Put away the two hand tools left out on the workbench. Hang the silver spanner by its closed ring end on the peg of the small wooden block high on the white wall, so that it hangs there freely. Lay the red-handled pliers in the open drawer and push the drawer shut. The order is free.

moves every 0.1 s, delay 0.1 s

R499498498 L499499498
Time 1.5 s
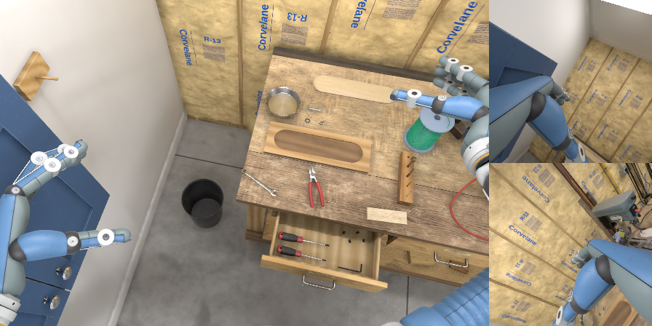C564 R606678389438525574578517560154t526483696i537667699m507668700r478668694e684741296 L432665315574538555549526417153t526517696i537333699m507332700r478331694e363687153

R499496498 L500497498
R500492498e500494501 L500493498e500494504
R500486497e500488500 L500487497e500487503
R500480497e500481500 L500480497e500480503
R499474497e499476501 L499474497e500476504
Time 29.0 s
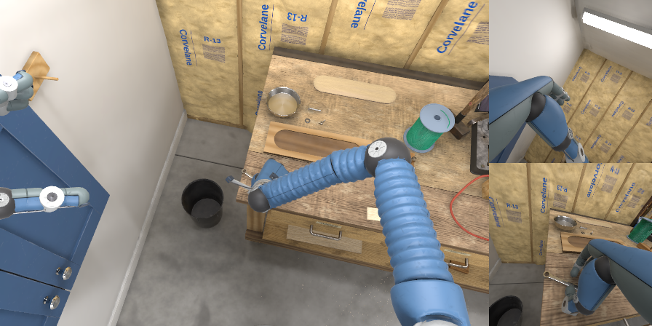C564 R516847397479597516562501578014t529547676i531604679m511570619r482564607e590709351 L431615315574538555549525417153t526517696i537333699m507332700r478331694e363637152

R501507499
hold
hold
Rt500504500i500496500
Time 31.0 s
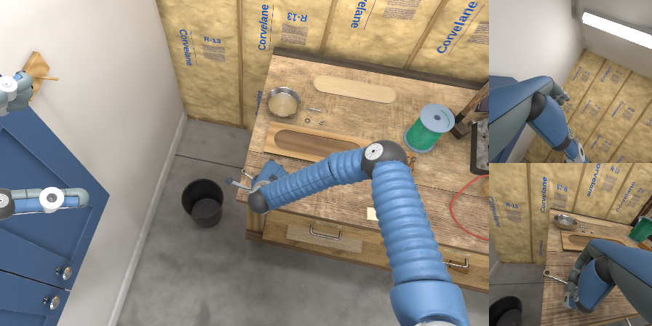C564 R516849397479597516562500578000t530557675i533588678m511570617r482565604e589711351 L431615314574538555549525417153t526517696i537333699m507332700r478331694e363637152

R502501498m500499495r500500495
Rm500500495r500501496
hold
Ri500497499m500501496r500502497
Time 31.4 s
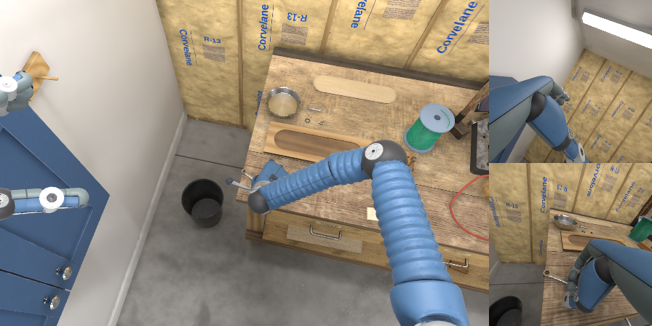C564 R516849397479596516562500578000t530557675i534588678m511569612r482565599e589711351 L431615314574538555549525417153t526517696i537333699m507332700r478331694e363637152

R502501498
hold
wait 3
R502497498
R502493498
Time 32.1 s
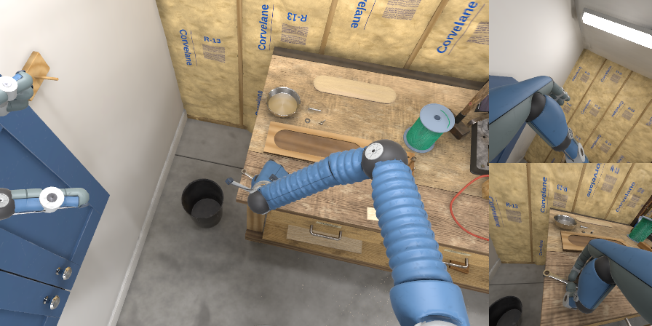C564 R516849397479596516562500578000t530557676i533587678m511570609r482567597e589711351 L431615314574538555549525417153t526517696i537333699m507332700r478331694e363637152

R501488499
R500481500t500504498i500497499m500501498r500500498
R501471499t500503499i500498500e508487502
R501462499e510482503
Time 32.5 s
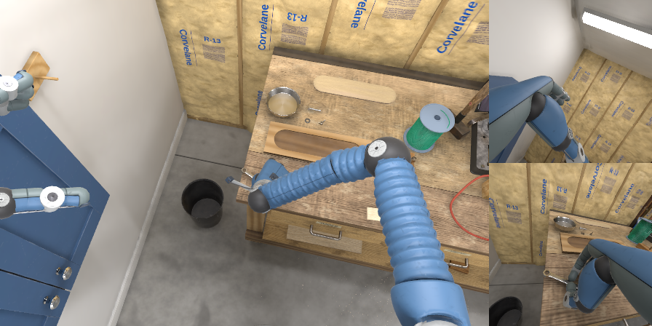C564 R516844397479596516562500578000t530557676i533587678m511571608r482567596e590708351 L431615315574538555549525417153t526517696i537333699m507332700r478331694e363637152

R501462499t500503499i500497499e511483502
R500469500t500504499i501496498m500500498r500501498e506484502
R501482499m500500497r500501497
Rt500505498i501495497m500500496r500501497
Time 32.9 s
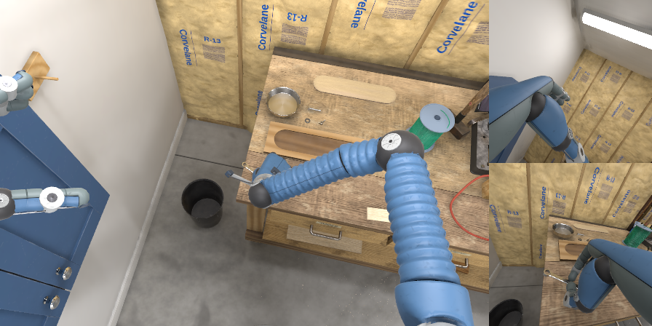C564 R516832396479596517562500578000t530558676i533587679m511571606r482567594e595702352 L431614314574538555549526417153t526517696i537333699m507332700r478331694e363636152

R501497499m500501497r500501498
Rm500501498r500501498
Rt501505498
Ri501494497m500500499
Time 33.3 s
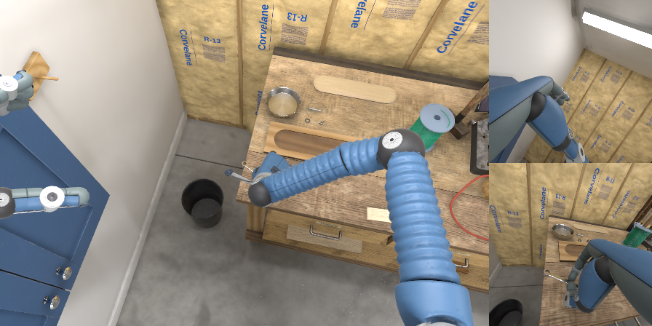C564 R516831397480597516562500578000t529558676i533587679m511572602r482569591e595700352 L431615315574538555549525417153t526517696i537333699m507332700r478331694e363637152

hold
hold
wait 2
R489487500503497505500
R478475502505495509500
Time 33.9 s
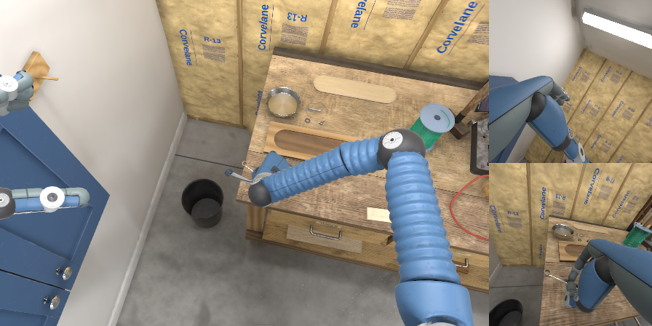C564 R516831397479596516562500578000t530558676i533587679m511572601r482569590e595700352 L431615315574538555549525417153t526517696i537333699m507332700r478331694e363637152

R469465504507493512500
R467463504508493513500
R465463504509493514500
R464463505509492514500e508500499
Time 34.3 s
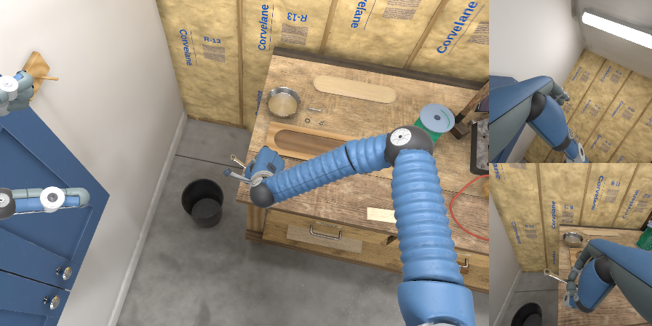C564 R504819399464590523555501583000t530558676i533587679m511572601r482569590e598697353 L431614314574538555549525417153t526517696i537333699m507332700r478331694e363637152

R464463506508492514500e506501499
R464463506508492514500
R462462507508492515500
R462463506509492515500
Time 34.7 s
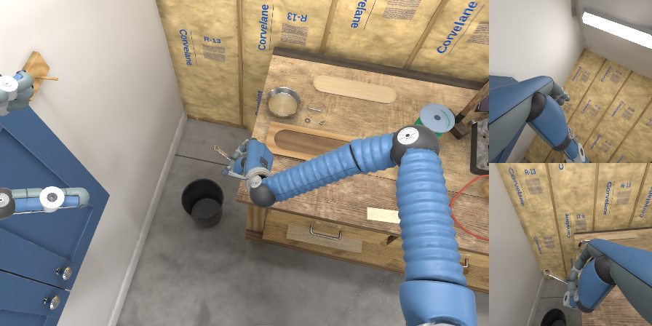C564 R489805402447580527546500589000t530558676i533587679m511572601r482569590e601696352 L431615315574538555549525417153t526517696i537333699m507332700r478331694e363636152

R461462507509492515500
R461462506509492515500
R460461507509492515500e494508500
R460462507509493515500e493511500
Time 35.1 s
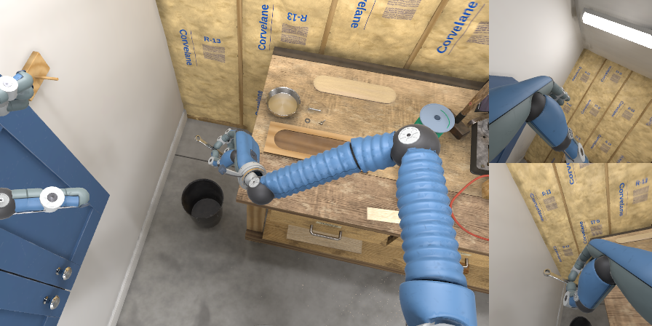C564 R471789405429564529536498593000t530558676i533587679m511572601r482569590e601696352 L431615315574538555549525417153t526517696i537333699m507332700r478331694e363636152

R459461508509493515500
R458460508509492514500
R457459508509492514500
R457459508508492514500
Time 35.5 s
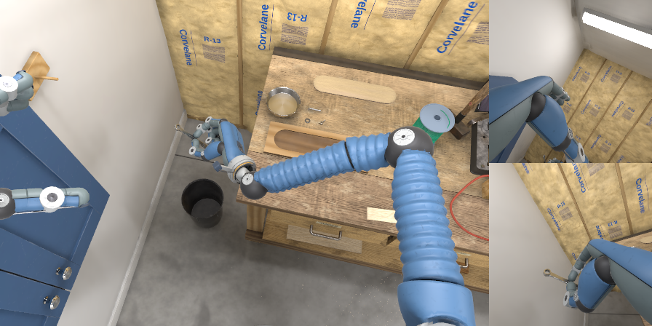C564 R457776408418550528528493596000t530558676i533587679m511572601r482569590e599698352 L431615315574538555549525417153t526517696i537333699m507332700r478331694e363637152

R457459509508493515500
R456458509509493515500
R456458509509493515500e471518499
R455457508509493515500e469519498
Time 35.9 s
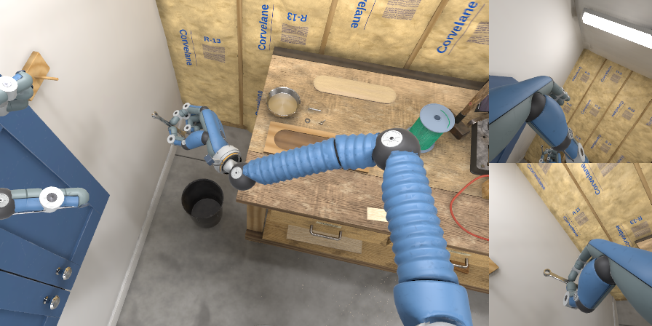C564 R439760411408532523520487597000t530558676i533587679m511572601r482569590e592700353 L431615314574538555549525417153t526517696i537333699m507332700r478331694e363636152

R455458507508494514500e465519497
R454458506507495514500
R454461504505497513500
R453463503502499513500
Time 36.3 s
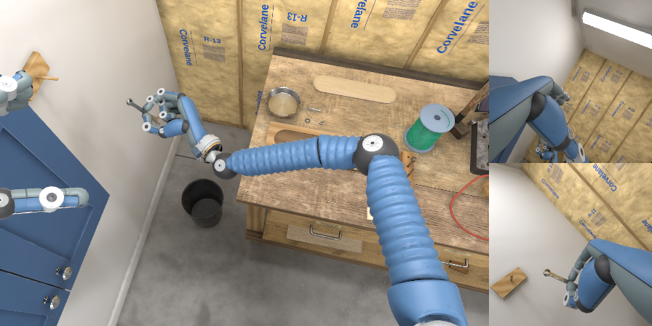C564 R422745414402513517514481597000t530558676i533587679m511572601r482569590e582705352 L431615314574538555549525417153t526517696i537333699m507332700r478331694e363636152

R452468499499502511500
R452472495496505510500
R452477492492508508500
R454480490490510507500e436507482
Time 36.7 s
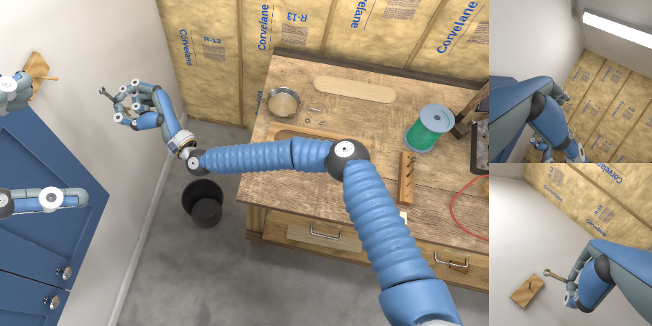C564 R401732414402499519519486597000t530558676i533587679m511572601r482569590e561708349 L431615314574538555549525417153t526517696i537333699m507332700r478331694e363636152

R460484490490510505500e441506481
R468488492492508504500e451506481
R478491496495505502500
R487493499
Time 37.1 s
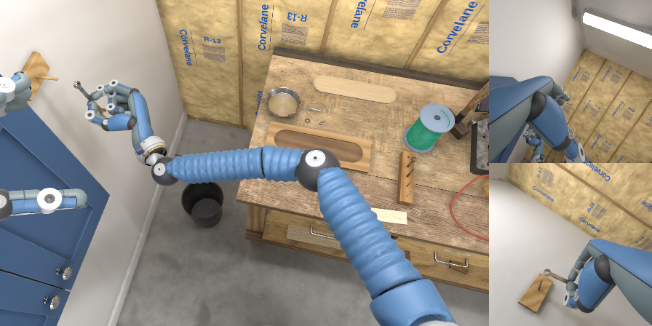C564 R388727412404496527528497596000t530558676i533587679m511572601r482569590e547709345 L431615314574538555549525417153t526517696i537333699m507332700r478331694e363636152

R495495500
hold
hold
hold
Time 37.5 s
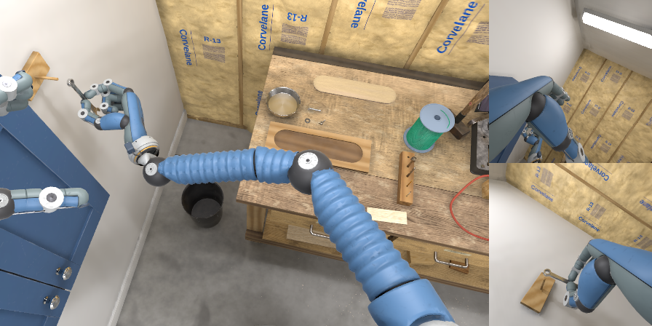C564 R386726412404496529529498596000t530558676i533587679m511572601r482569590e543708343 L431615314574538555549525417153t526517696i537333699m507332700r478331694e363636152

hold
hold
hold
R504498500
hold
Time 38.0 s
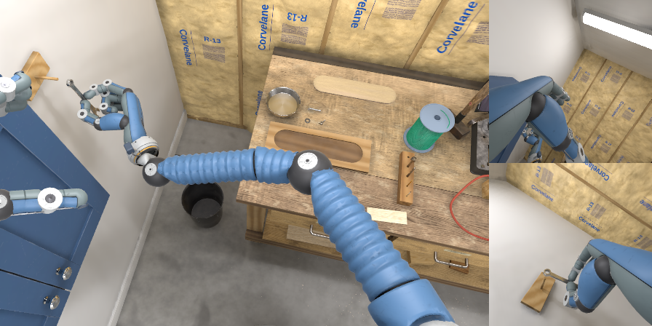C564 R385726412404496529529498596000t530558676i533587679m511572601r482569590e542708343 L431615314574538555549525417153t526517696i537333699m507332700r478331694e363636152

hold
hold
hold
R496498503
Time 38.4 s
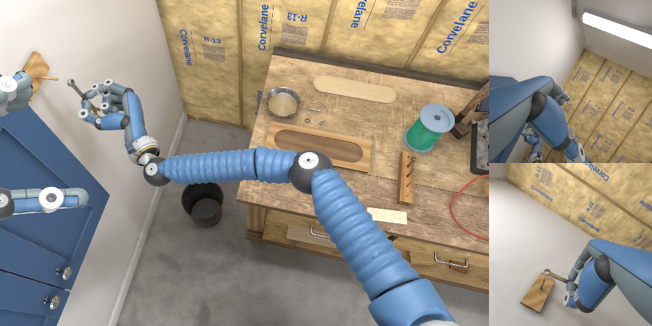C564 R386726412404496529529498596000t530558676i533587679m511572601r482569590e543708343 L431615314574538555549525417153t526517696i537333699m507332700r478331694e363636152

R491498506
R488498507
R489499505
R491499504
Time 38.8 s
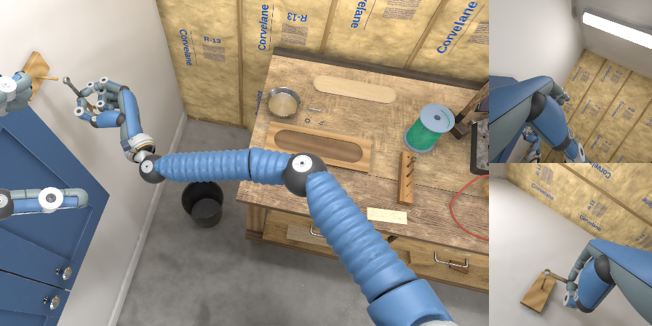C564 R382726414404496528528498596000t530558676i533587679m511572601r482569590e539708341 L431615314574538555549525417153t526517696i537333699m507332700r478331694e363636152

R493499502
R497498501
hold
hold
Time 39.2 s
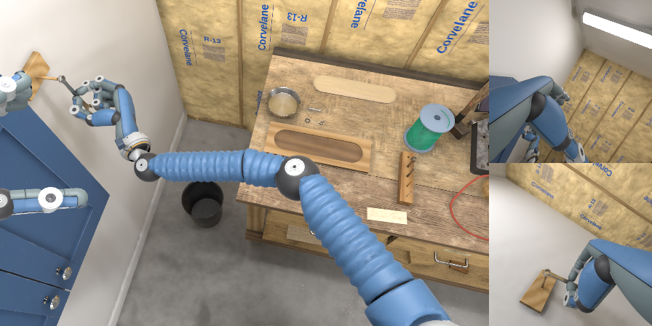C564 R379727415404496528529498596000t530558676i533587679m511572601r482569590e535708339 L431615314574538555549525417153t526517696i537333699m507332700r478331694e363636152

hold
R499498499
R497499500
R494499500
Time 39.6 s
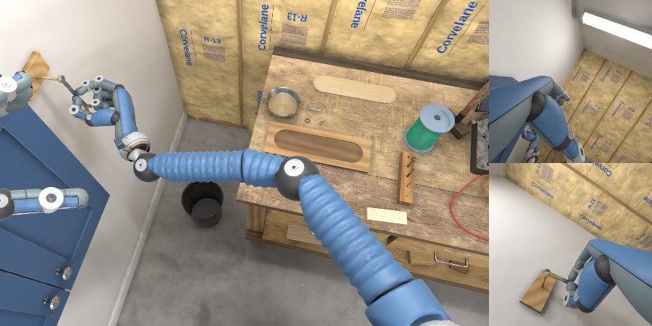C564 R378727415404496529529498596000t530558676i533587679m511572601r482569590e534708339 L431615314574538555549525417153t526517696i537333699m507332700r478331694e363636152

R495500501
R495499501
R496499500
R496498501
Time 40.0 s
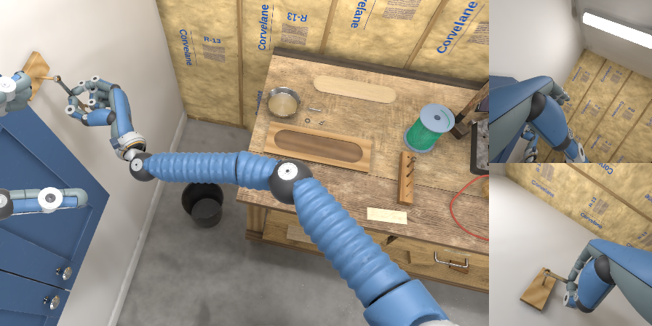C564 R375727416404496528529498596000t530558676i533587679m511572601r482569590e531709337 L431615314574538555549525417153t526517696i537333699m507332700r478331694e363636152

R496499500
R497498500
hold
hold
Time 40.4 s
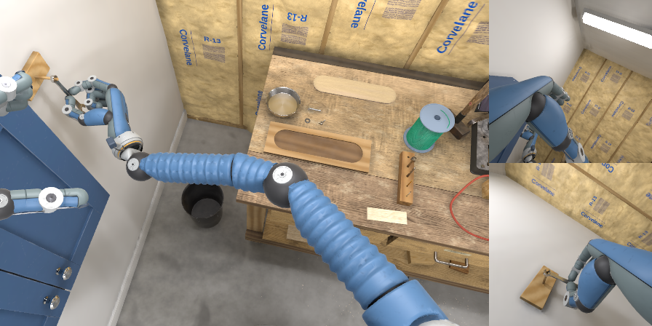C564 R373728416404496528528498596000t530558676i533587679m511572601r482569590e528709335 L431615314574538555549525417153t526517696i537333699m507332700r478331694e363636152

hold
hold
R499499500
R495499500
R492500500
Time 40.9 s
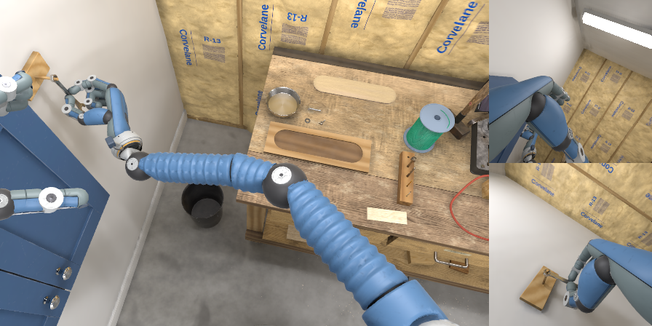C564 R372728417404496529529498596000t530558676i533587679m511572601r482569590e527709334 L431614314574538555549525417153t526517696i537333699m507332700r478331694e363636152

R492500500
R494500500
R496499500t500504498i501494496
hold
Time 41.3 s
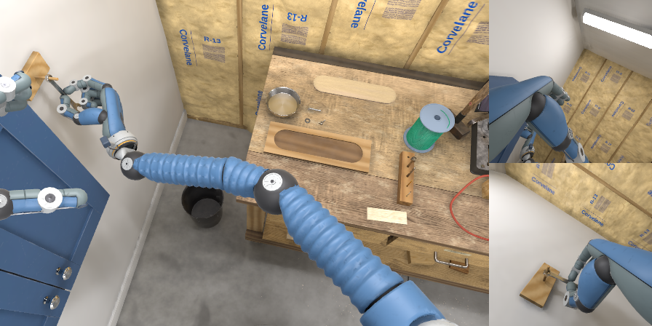C564 R368729417404496528528498596000t530558676i533587679m511572601r482569590e522710331 L431615314574538555549525417153t526517696i537333699m507332700r478331694e363636152

hold
hold
hold
hold
Rt500503499i501495497
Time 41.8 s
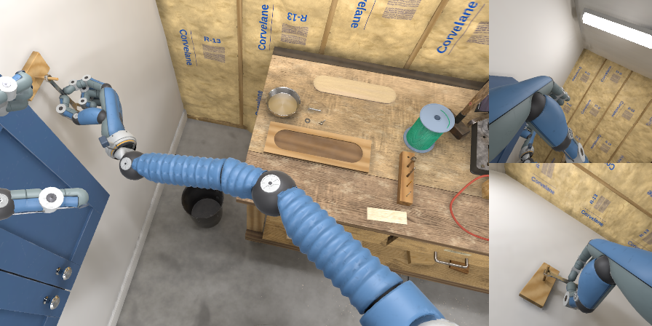C564 R368729418404496529529498596000t530558676i533587679m511572601r482569590e521710330 L431615314574538555549525417153t526517696i537333699m507332700r478331694e363636152

R502498498t500501500i500498499
Rt500499500i500501500
Rt500498500i500502500
Rt500496500i499504500
Rt500495500i499505500
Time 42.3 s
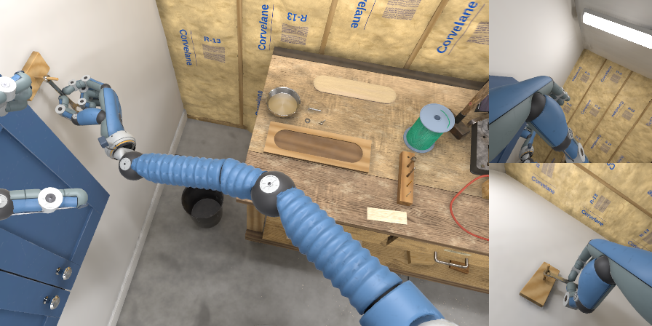C564 R368729418404496529529498596000t529557676i533588679m511572601r482569590e520710330 L431615314574538555549525417153t526517696i537333699m507332700r478331694e363636152

Rt500488500i498514500m500498508r500497507
Rt500488500i498515499m500499509r500498508
Rt500492501m500500509r500498508
Rt500498500m499500510r500499509
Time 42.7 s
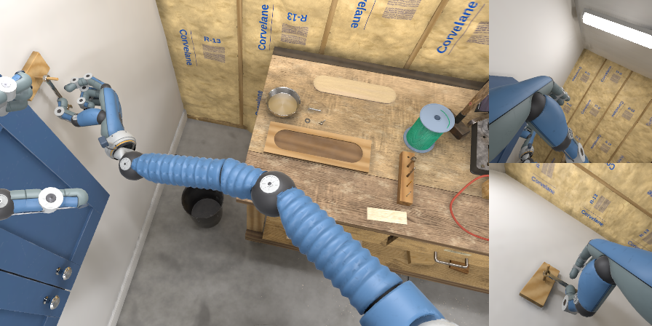C564 R368729418404496529529498596014t529546676i532601679m511570608r482566596e520710330 L431615314574538555549525417153t526517696i537333699m507332700r478331694e363636152

Rm499499508r500498508
Rm500499507r500499506
hold
Rr500500501
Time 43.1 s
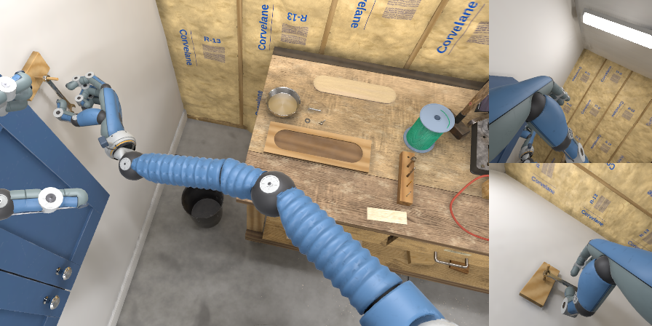C564 R368729418404497529529498596018t529544676i531606678m510570618r482565605e520710330 L431615314574538555549525417153t526517696i537333699m507332700r478331694e363636152

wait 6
R504498498
R510498497
R518498496
R525498494
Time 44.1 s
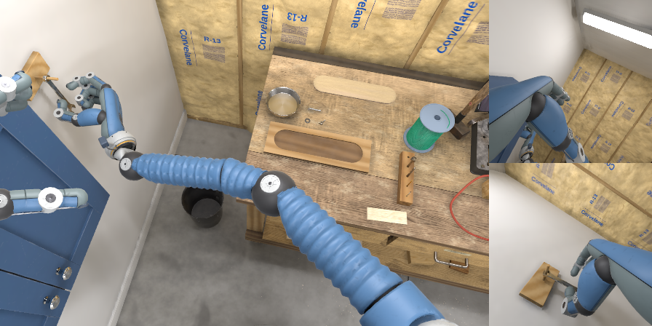C564 R368729417404497529529498596018t529544676i531606678m511570619r482565606e521710330 L431615314574538555549525417153t526517696i537333699m507332700r478331694e363636152

R530499494500500501500e524507513
R536503492e531509515
R543508490
R549512489
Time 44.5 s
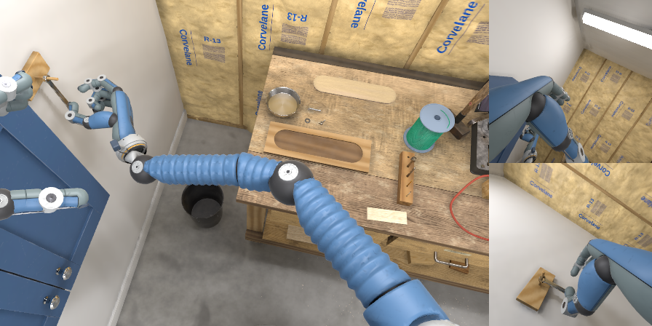C564 R378730415405497530530498595018t529544676i531606678m511570619r482565606e533710338 L431614314574538555549525417153t526517696i537333699m507332700r478331694e363636152

R552515488
R550515489
R545514490
R536510492
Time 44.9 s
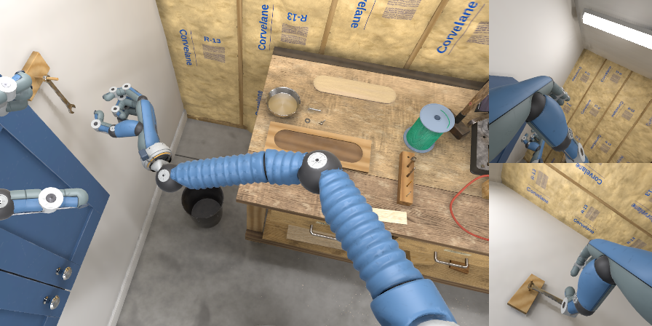C564 R396735411405497531531498595018t529544676i531606678m511570619r482565606e551712345 L431615314574538555549525417153t526517696i537333699m507332700r478331694e363636152

R527507494
R516503496
R508501498
hold
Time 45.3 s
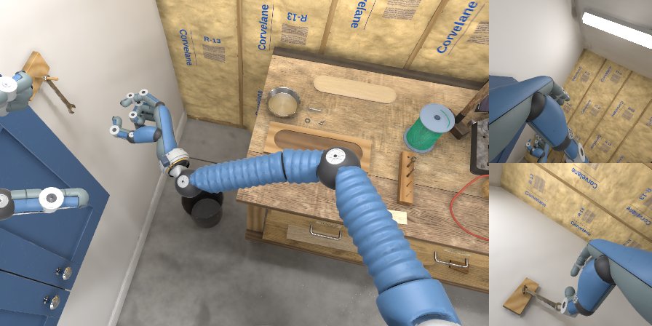C564 R407739409405497530530498595018t529544676i531606678m511570619r482565606e561713348 L431615314574538555549525417153t526517696i537333699m507332700r478331694e363636152

hold
hold
hold
hold
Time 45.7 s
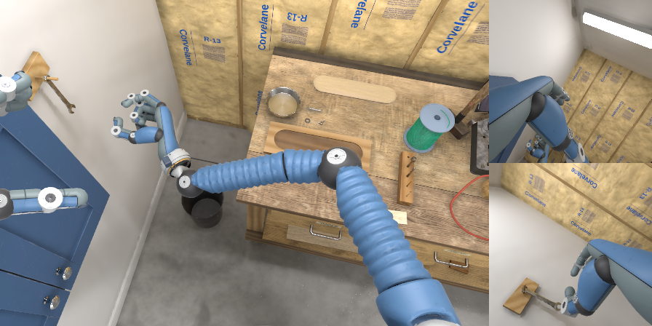C564 R407739409404496529529498596018t529544676i531606678m511570619r482565606e562714348 L431615314574538555549525417153t526517696i537333699m507332700r478331694e363636152

hold
hold
hold
hold
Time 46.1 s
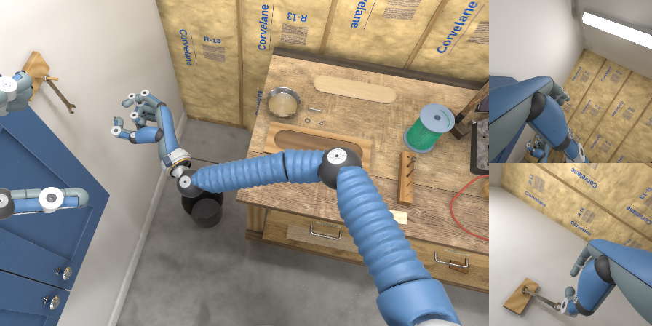C564 R407739409404496529529498596018t529544676i531606678m511570619r482565606e562714348 L431615314574538555549525417153t526517696i537333699m507332700r478331694e363636152

hold
hold
hold
hold
